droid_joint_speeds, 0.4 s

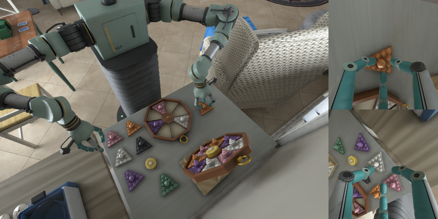R joints 113 74 -124 125 -125 70 21, 452 -352 133, 36 9 -93, -89 -24 -38, 46, tips 0 -31 146, 26 15 146, -27 16 147. L joints 94 40 -118 112 -142 83 86, 514 240 45, 30 17 -94, 82 46 34, 38, tips 0 27 146, 24 -14 146, -23 -13 146. Torso joints 360. Base. Camera 792 -199 763, -45 26 -85, 55 83 -3

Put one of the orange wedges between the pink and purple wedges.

[0.00, 0.00, 0.00, 0.00, 0.00, 0.00, 0.00, 0.67, 0.000, 0.000, 0.000, 0.000, 0.000, 0.000, 0.000, 0.000, 0.000, -0.06, -0.01, 0.00, -0.03, -0.04, -0.03, 0.02, 0.81, 0.000, -0.013, 0.000, -0.009, 0.005, 0.000, 0.012, 0.006, 0.000, 0.000, 0.000, 0.000, 0.000]
